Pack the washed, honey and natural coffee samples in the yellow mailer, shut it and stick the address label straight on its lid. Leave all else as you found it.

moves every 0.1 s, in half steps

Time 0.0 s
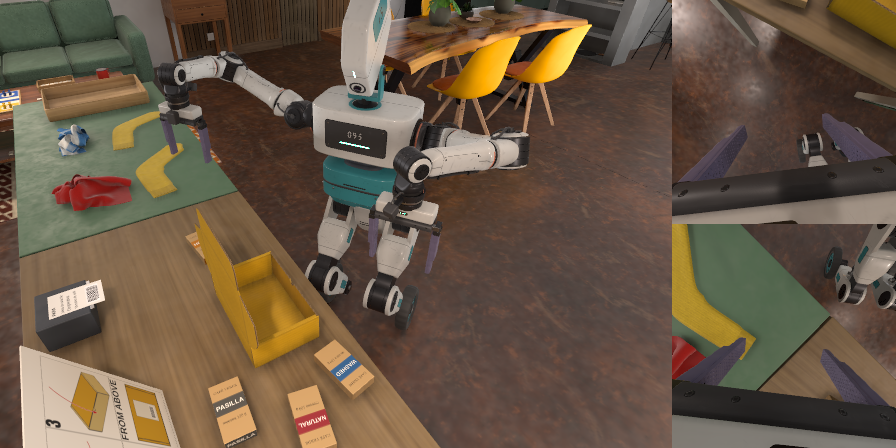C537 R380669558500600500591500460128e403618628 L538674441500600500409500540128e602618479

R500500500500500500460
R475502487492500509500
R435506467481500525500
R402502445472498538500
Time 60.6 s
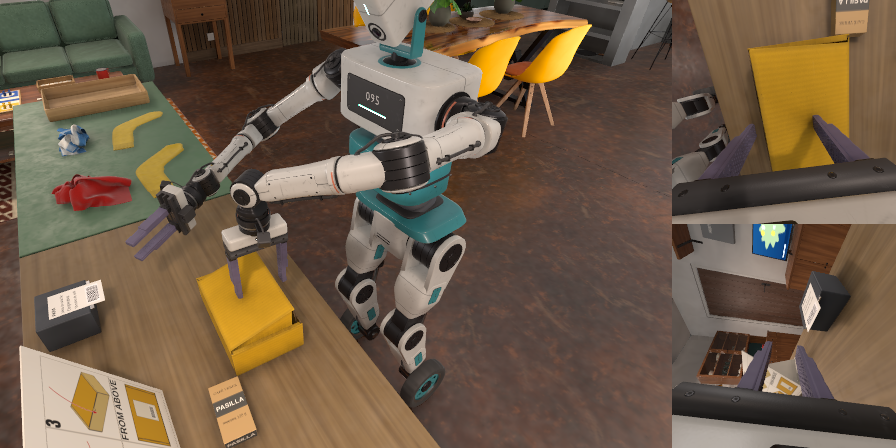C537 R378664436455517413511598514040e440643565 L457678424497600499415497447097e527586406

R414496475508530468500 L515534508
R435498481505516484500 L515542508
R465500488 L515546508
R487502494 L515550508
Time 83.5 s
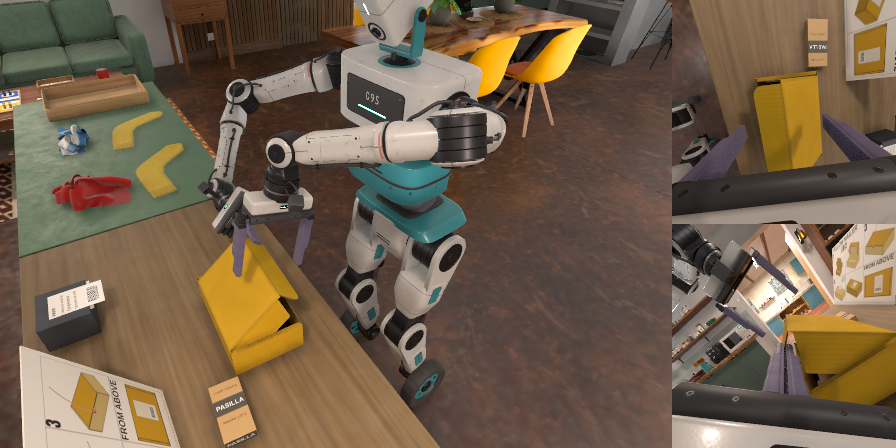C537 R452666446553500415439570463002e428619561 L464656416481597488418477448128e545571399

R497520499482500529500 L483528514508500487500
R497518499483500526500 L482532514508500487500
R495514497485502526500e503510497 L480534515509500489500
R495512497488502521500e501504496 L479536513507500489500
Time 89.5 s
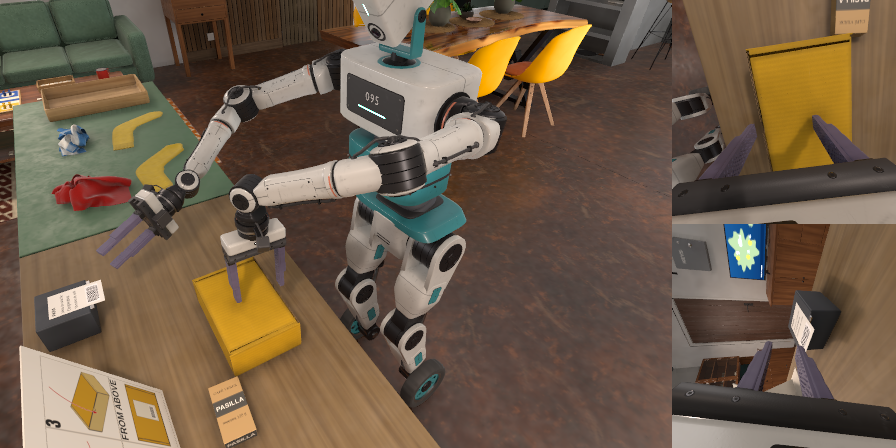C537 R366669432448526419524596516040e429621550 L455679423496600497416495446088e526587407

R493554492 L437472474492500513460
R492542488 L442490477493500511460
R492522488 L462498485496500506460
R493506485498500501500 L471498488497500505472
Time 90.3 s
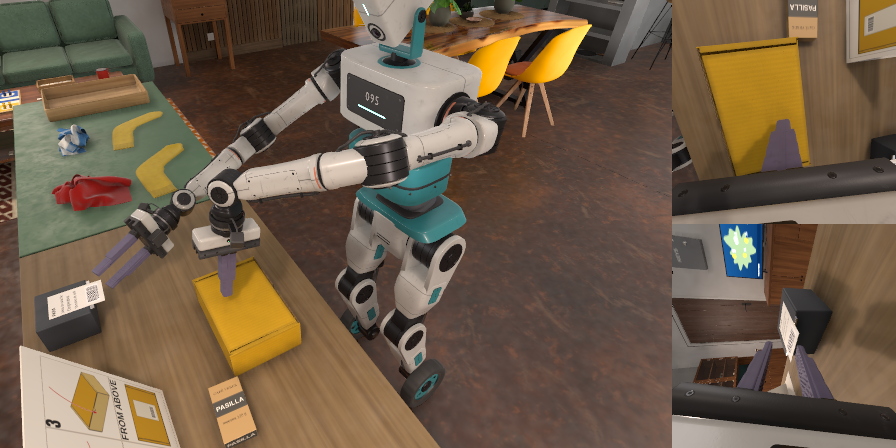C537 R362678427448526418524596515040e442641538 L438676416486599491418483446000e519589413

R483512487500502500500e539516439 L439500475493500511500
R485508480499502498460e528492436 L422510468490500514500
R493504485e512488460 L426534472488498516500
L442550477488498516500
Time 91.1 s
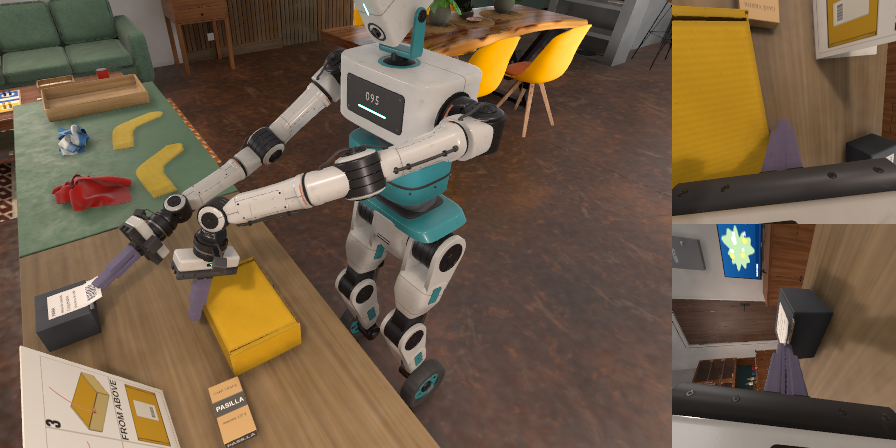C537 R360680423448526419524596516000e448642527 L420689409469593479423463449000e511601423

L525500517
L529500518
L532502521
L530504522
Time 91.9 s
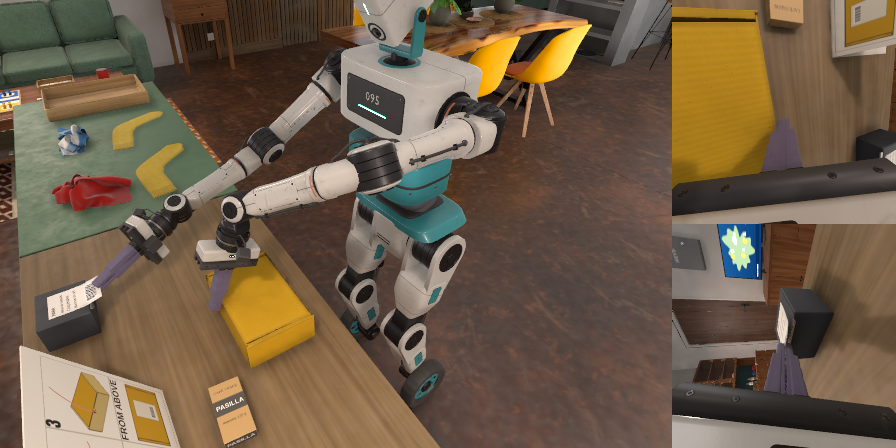C537 R360680423448526419524596515000e448642527 L429688415469593479423462449000e517593415

hold
hold
R497480499 L503486501503500497500
R497462499 L503468501504500494500
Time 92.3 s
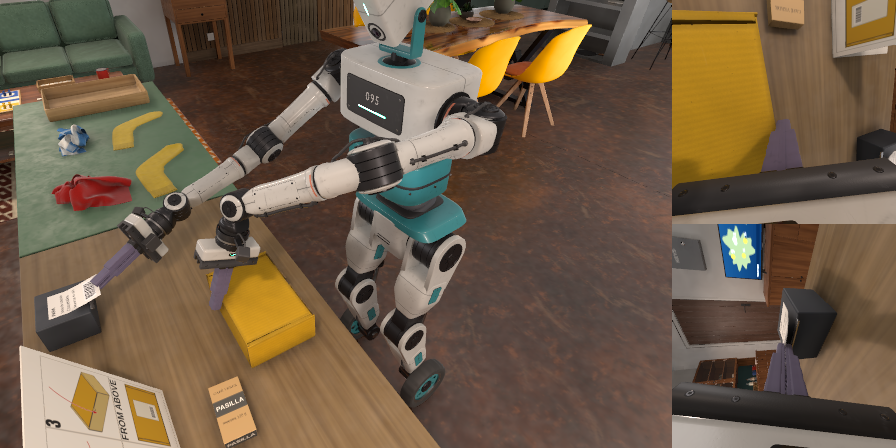C537 R359677423448526419524596515000e447641528 L430686416470593480422464448000e517593415

R498458501 L500456500503500495500
R506464500 L502458499503500495500
R512472498499498498500 L505464496504500494500
R515476499e495504523 L511472496504500494500
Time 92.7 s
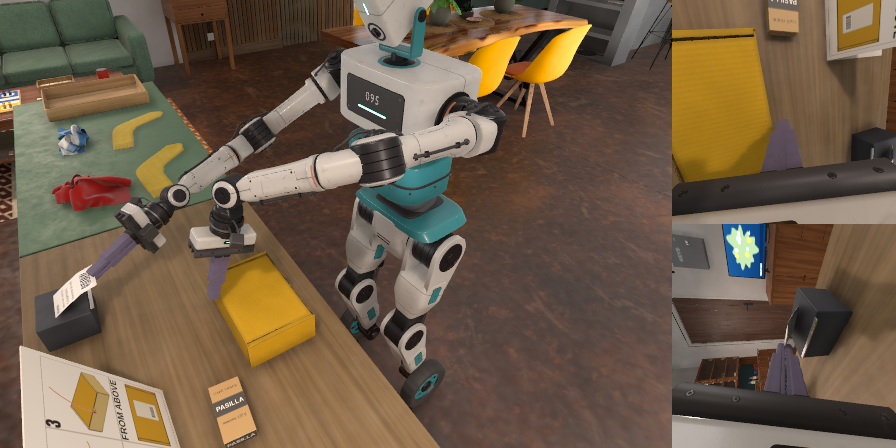C537 R360671423448526418524596516000e441638535 L430678415473595482421468448000e518589415

R515478501e506518517 L511472496504500492500
R512478505 L512474498506500492500
R511480503 L512474498506500492500
R511478501 L513474496504500492500
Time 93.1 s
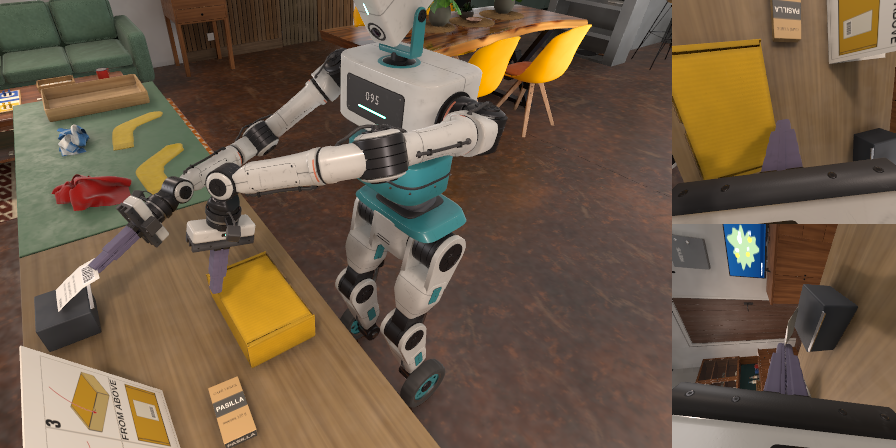C537 R363666423449527418525596516000e442642539 L433672415479597486419475447000e519586414

R513478500 L513474496504500492500
R523480501 L517468494508498491500
R559488502500498500500 L542444488512498484500
R594496505 L564426483515500476500
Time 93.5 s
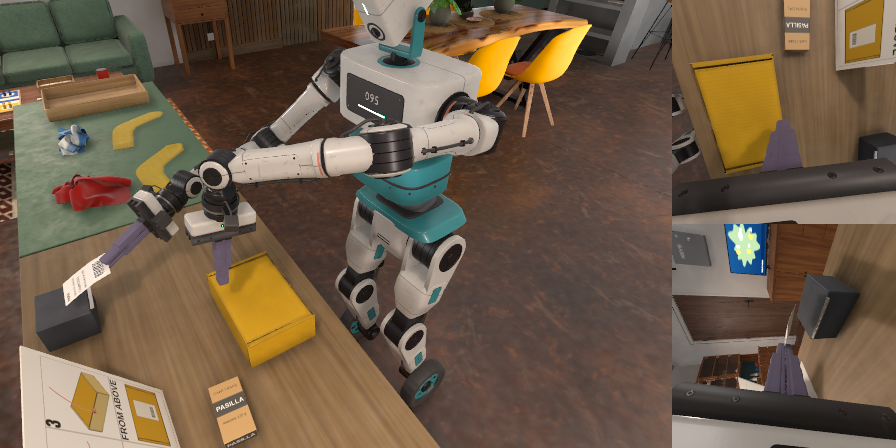C537 R370662424449527418525596516000e446648541 L439663413487599492418485445000e521583412

R608498509502500499500 L562430484516500478500
R611500510 L547450489511500482500
R608502509 L523476495505500490500
R609504507499498498500 L506494500
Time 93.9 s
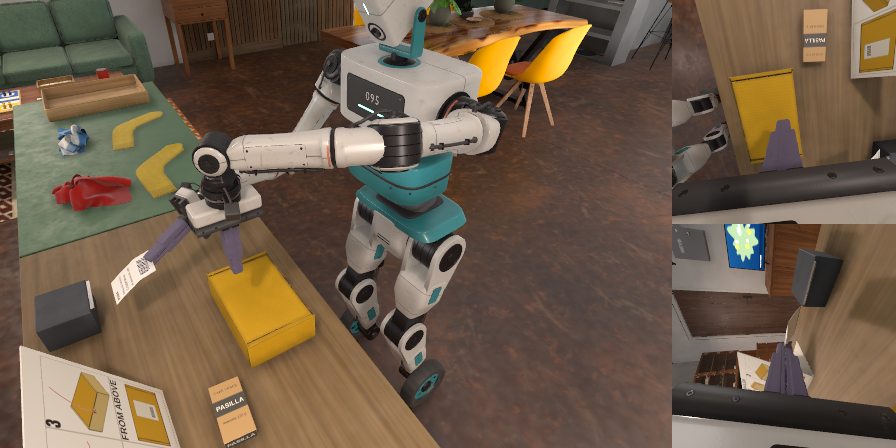C537 R397662426449528419525595517000e461662546 L449652411500600500417500444000e524579411

R611502506e574544508
R611502506e578540506 Le497494505
R611502506501498497500e576532507
R613502505e578526506
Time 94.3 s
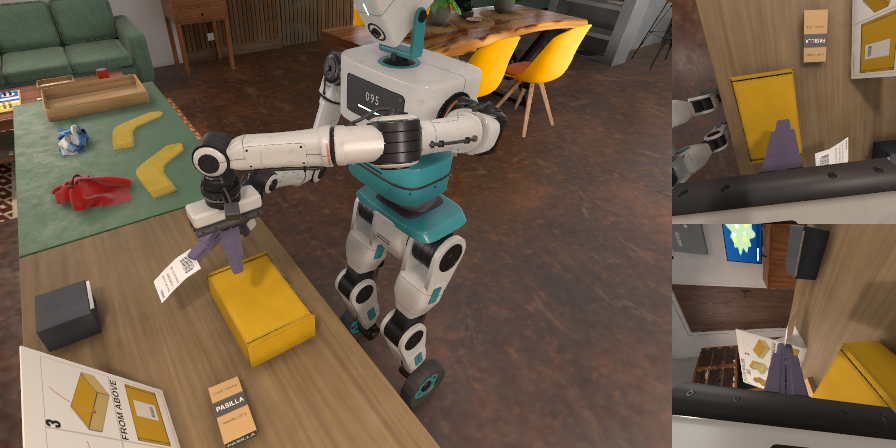C537 R422662428450529418527595517000e478670548 L449652411500600500417500444000e524578411

R613502505e580522508
R611504506502498499500
R609506507e550510519
R606508508499498498500e521506527
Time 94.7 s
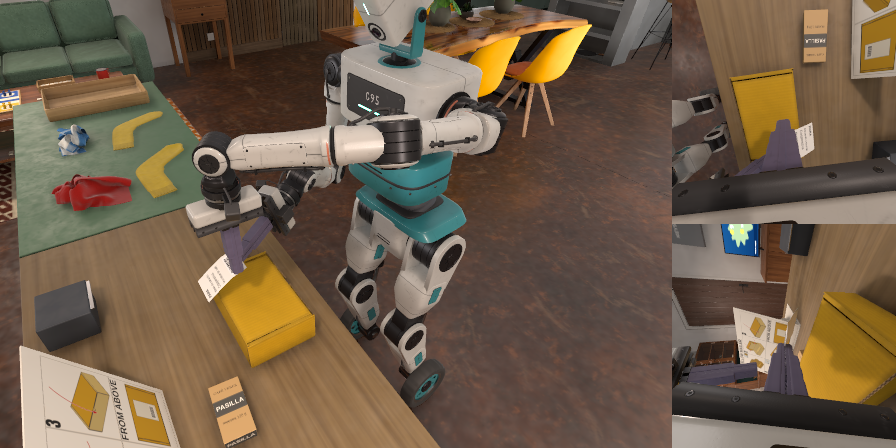C537 R446663430451530418527595518000e494674551 L449652411500600500417500444000e524578411

R586510506499498498500e502502525
R560510504e492500515
R530508501e490500508
Re494500502
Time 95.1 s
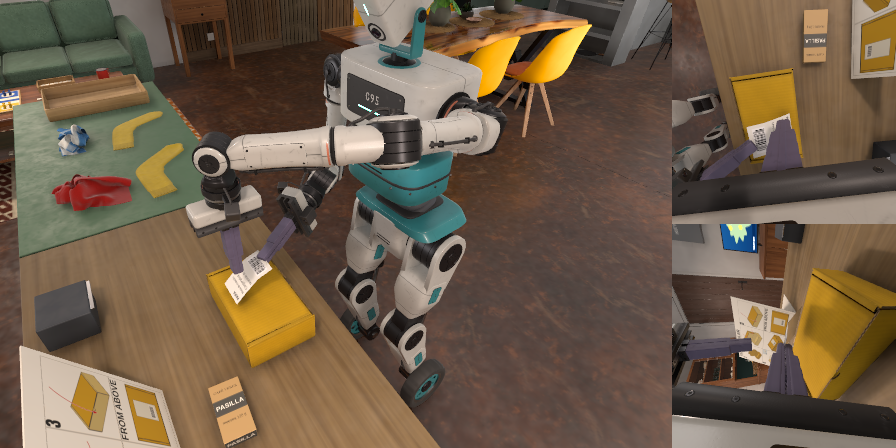C537 R457664431451530418527594518000e494675555 L449652411500600500417500444000e524578411

R500500500
hold
R503504501
R505520503e493498511
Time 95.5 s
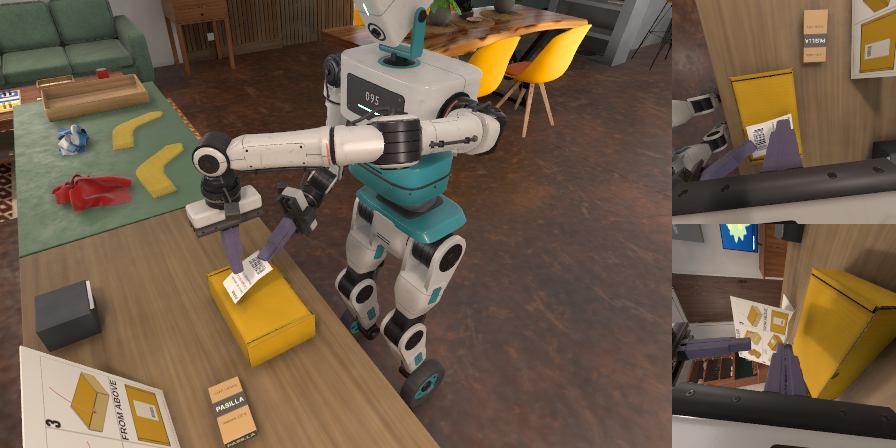C537 R458665431452530418527594518000e494675555 L449652411500600500417500444000e524578411

R508536506e494500519 L499504503
R508544506e497500522 L492526515
R509546508502500499500e500500521 L486548530
R509542508e497500518 L483562537
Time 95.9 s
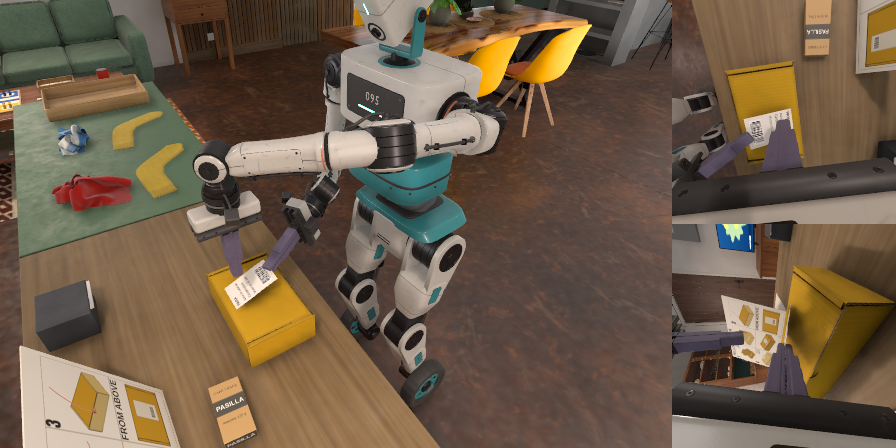C537 R460675433452531418528594519000e493675560 L447659415500600500417500444000e522581412

R508536506500500500500e499500515 L481572540
R506526504e497500511 L484580535
R505518503e494498506 L487580525
Re494498502 L494568513
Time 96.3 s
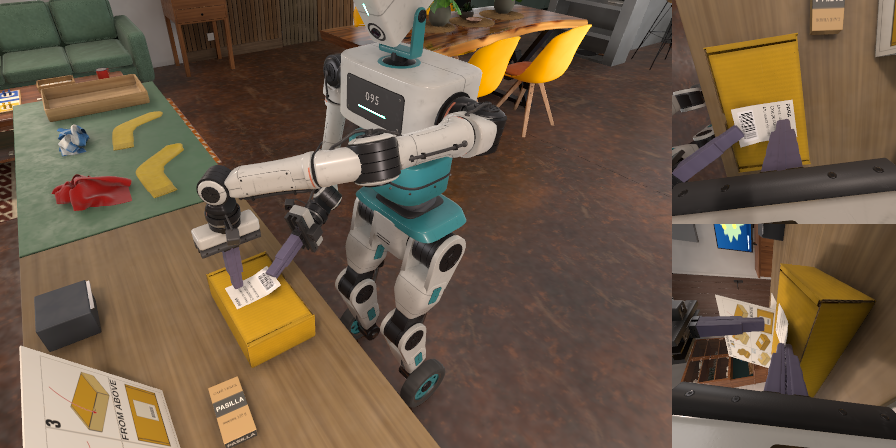C537 R461680433452530418528594519000e492675562 L444676422500600500417500444000e517590416

L499552504
L500538500500500500500
L500526500
L500512500
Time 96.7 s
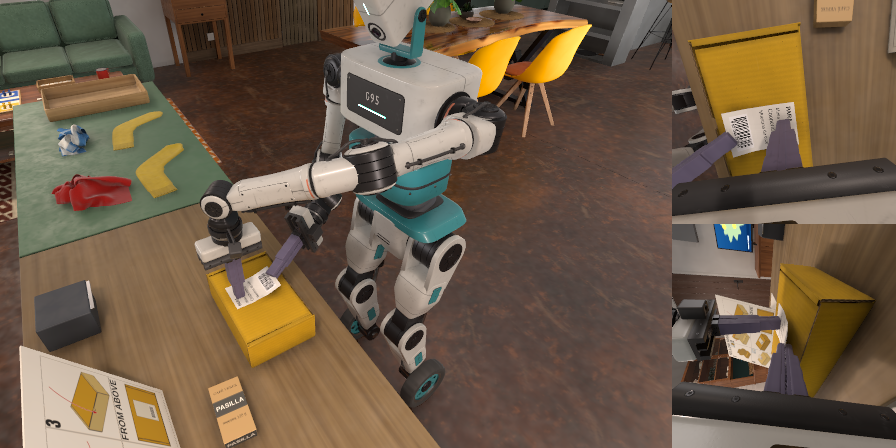C537 R461680433452530418527594519000e492674562 L444683422500600500417500444000e515595417

hold
hold
R500498500500500500513 L500494500
R500496500 L506480504
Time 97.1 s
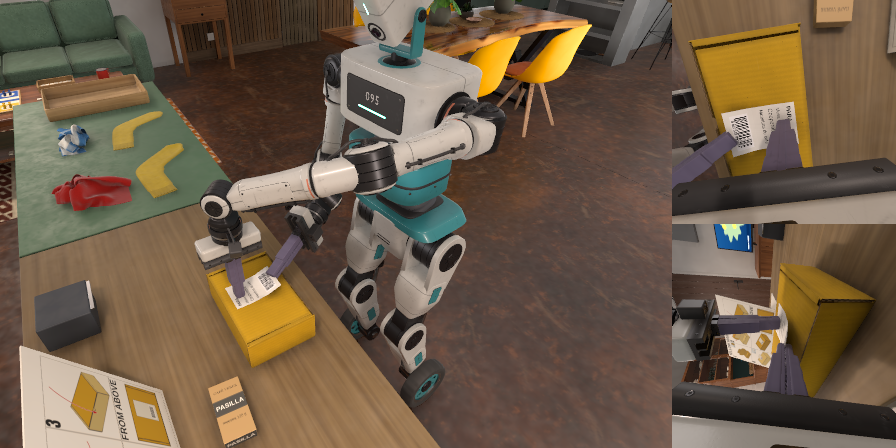C537 R461680433452530418528594518000e492675562 L444683422500600500417500444000e515594417

R500494500 L530480522
R500494500 L552496536
L540516525
R501498502 L513528508
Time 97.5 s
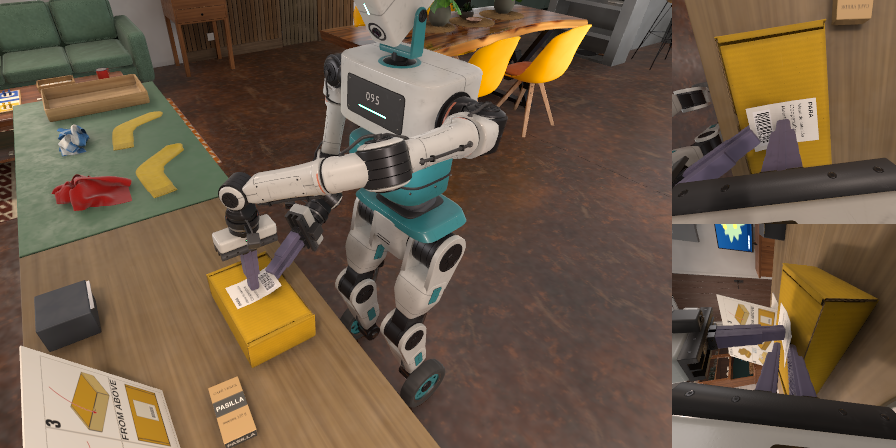C537 R461679433451530418527594519013e492675562 L451683427500600500417500444000e520590412

R508496506500496500500 L503522501
R518494511500492500500
R528492514502488499500
R535488512500482500500 L500508500
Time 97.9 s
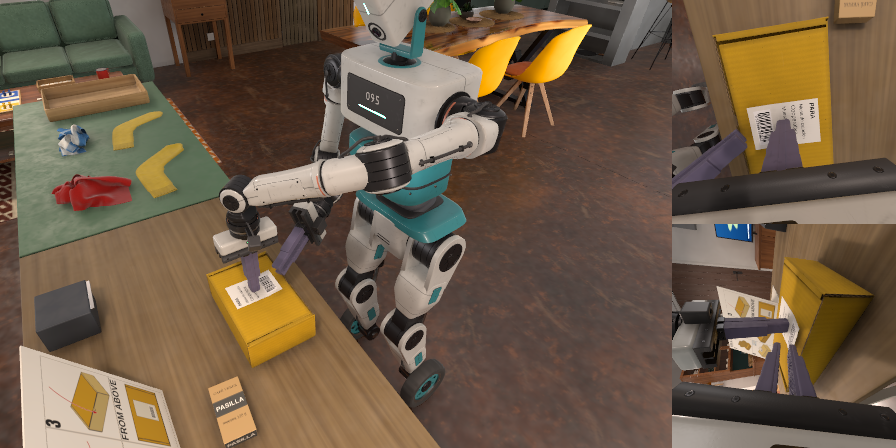C537 R466677436458531415526594521013e490674566 L451683427500600500417500444000e520590412

R543484509500478500500 L500494500
R549482509500474500540 L505480503
R557482509500472500540 L530482520
R561482506500474500540 L553496535
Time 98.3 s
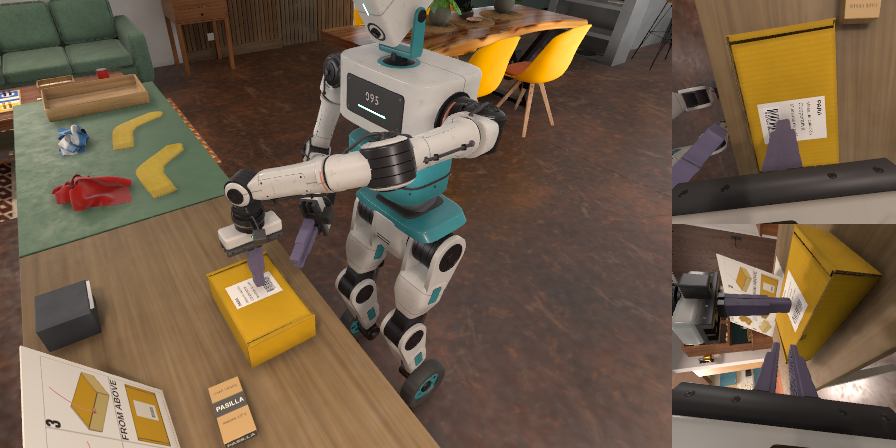C537 R477673438475531408521594526027e482672571 L456681431500600500417500444000e522588410

R558484502500478500540 L540516525
R551486500502480499540 L513528508
R540488500500484500524 L501520502
R530492501500490500500
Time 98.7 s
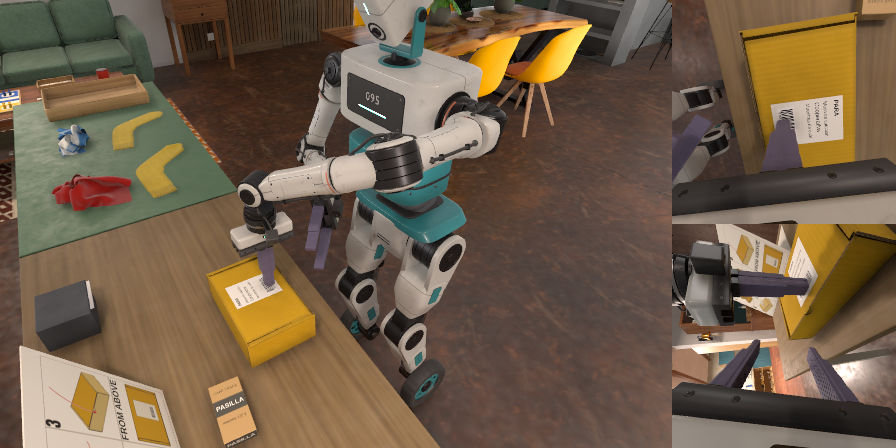C537 R487670438487531406518594528080e476670571 L459684432500600500417500444000e524587408

R515496501
R504498499500498500500 L500504500500500500540
R500500500 L498478501500500500540
L500444500502500499540e508466499
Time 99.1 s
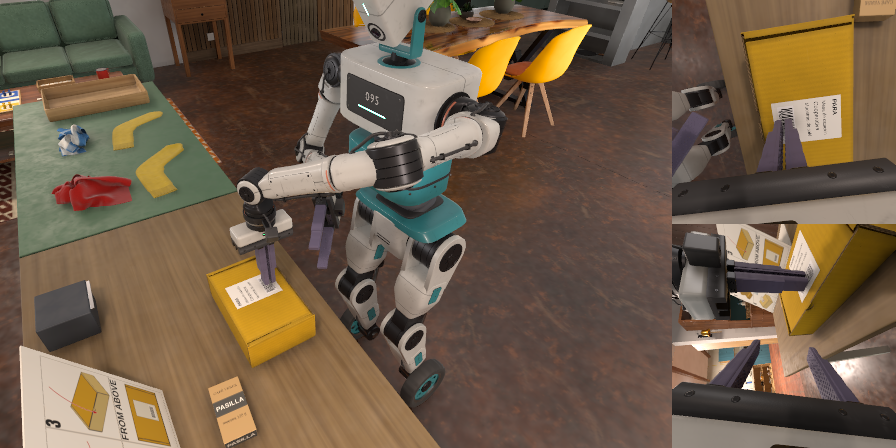C537 R489669438489531406517594529080e476670571 L459680433500600500417500444016e525586408

L506416492502500499540e520448496
R500500500 L515406481500500500540e529446491
L526410462500500500540e542456480
L533420452499500498534
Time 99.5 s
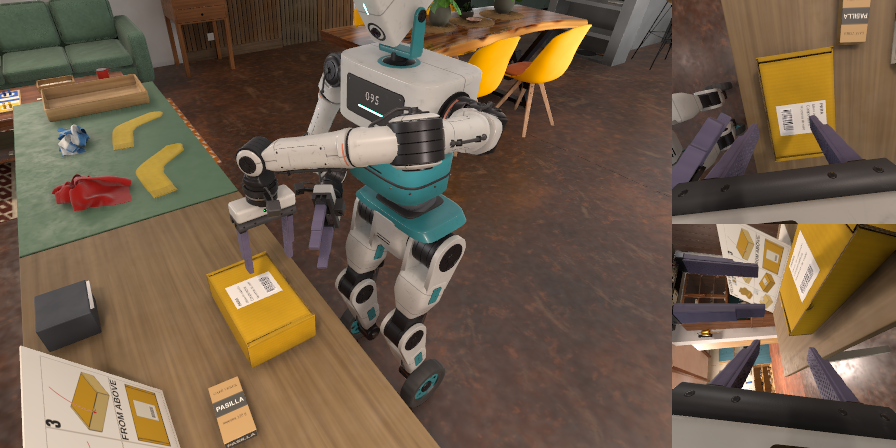C537 R489669439489531406517594529080e476670571 L463660426500600500417500444095e532575405

L531438454
L524456465
L513478481
hold
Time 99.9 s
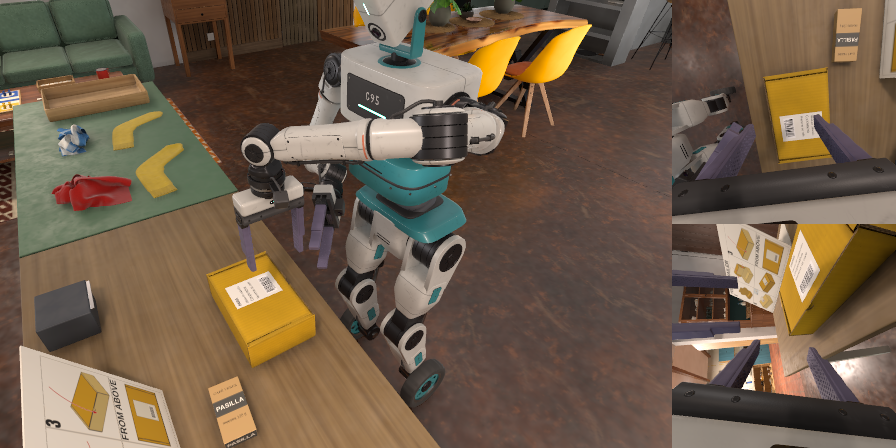C537 R489669438489531406517594529080e476670571 L468652420500600500417500444100e539571402

hold
L498500501
hold
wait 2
R502498499
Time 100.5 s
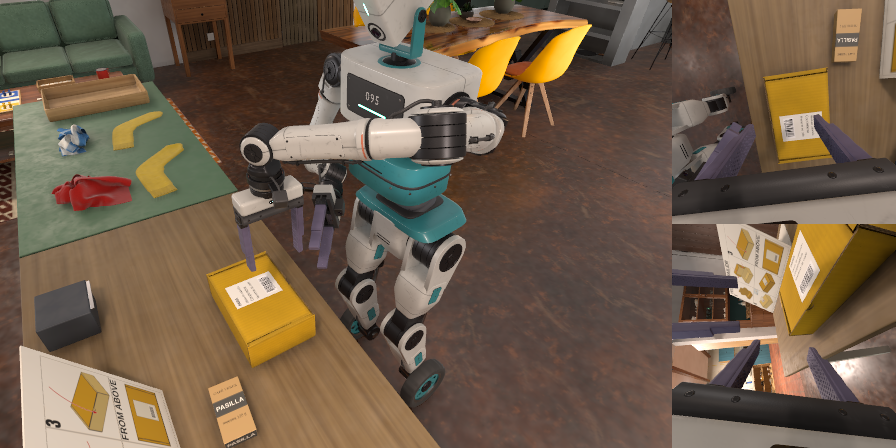C537 R489669438489531406517594529080e476670571 L468652420500600500417500444100e539571402

hold
hold
hold
hold
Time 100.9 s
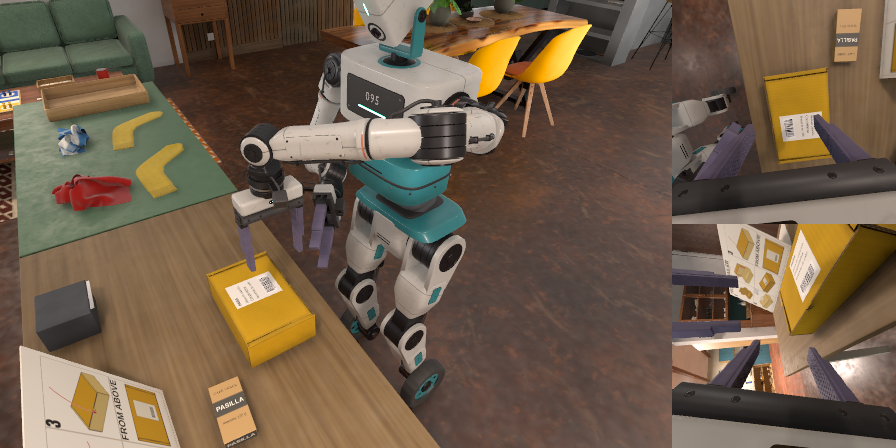C537 R489669438489531406517594529080e476670571 L468652420500600500417500444100e539571402

hold
hold
hold
hold
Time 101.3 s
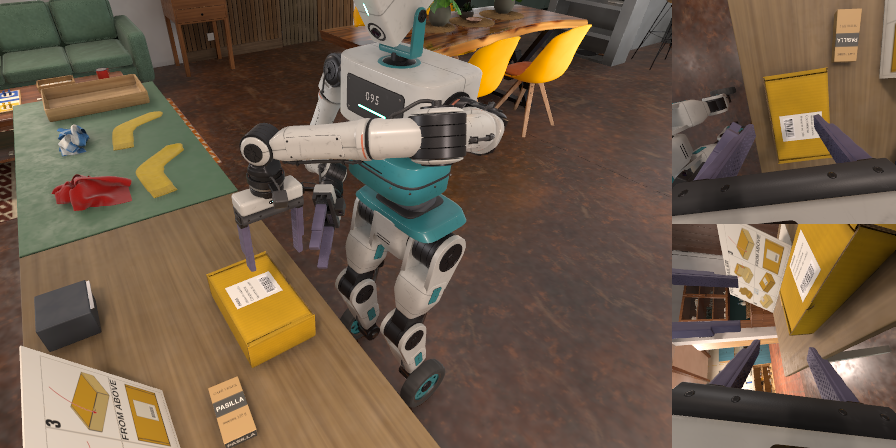C537 R489669438489531406517594529080e476670571 L468652420500600500417500444100e539571402

done
